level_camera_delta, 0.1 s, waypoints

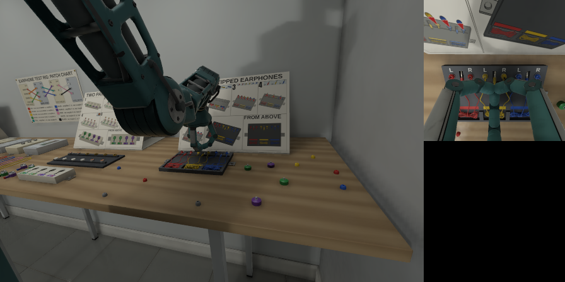R -58 222 627, 3 100 8, 67 5 -74, 0, tips 0 -8 135, 7 4 136, -7 4 137. Base. Camera 255, -3 30 95, 100 10 0

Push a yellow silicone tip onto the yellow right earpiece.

R504520510509500497500t500501499i498498498m503498498 B500500499
